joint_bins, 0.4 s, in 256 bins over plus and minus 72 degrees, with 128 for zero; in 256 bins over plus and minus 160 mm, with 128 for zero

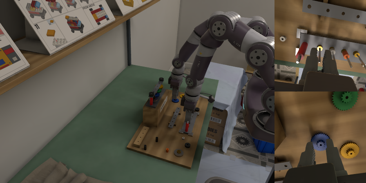R joints -4 45 28 78 0 29 4, 496 -158 54, 0 0 -100, 1 -100 0, 24. L joints -24 37 20 110 -3 12 28, 372 51 75, 1 1 -100, 2 -100 -1, 13. Torso joints 747. Base. Camera 253 937 789, 34 -77 -54, -91 -40 -1

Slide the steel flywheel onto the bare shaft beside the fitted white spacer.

128 128 128 128 128 128 128 66 133 116 126 136 131 134 121 36 128 128 128 128
